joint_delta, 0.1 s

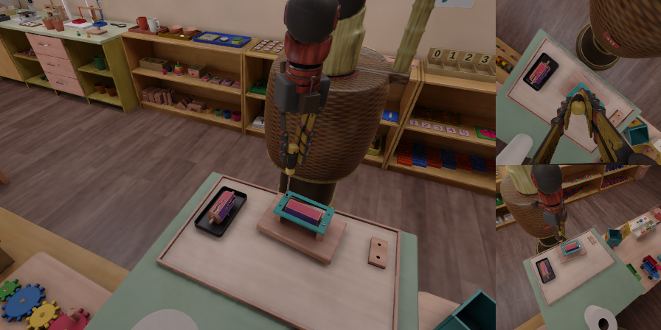R joints -5 -5 41 120 -2 24 -38, 381 30 933, -1 -1 -100, -70 71 0, 24. Torso joints 263. Camera 853 170 1312, -67 -36 -65, -47 88 0

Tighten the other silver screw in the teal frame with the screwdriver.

R501499505502510492790491
